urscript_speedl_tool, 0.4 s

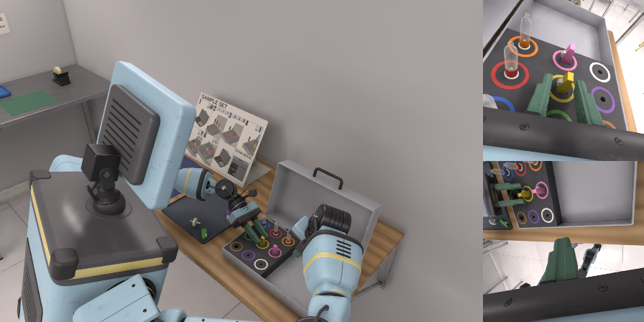R 159 806 748, -25 89 38, 69 44 -58, 0. L 69 961 958, 58 47 -67, -69 -15 -70, 31. Base. Camera 1022, 0 56 83, 100 0 0

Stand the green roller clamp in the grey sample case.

speedl(in_tool([0.000, 0.000, 0.000, 0.00, 0.00, 0.00]), a=5) # right
rq_move(255) # right
speedl(in_tool([0.011, 0.002, -0.032, 0.00, 0.00, 0.00]), a=5) # left
rq_move(183) # left
set_base([0.000, 0.000, 0.000])
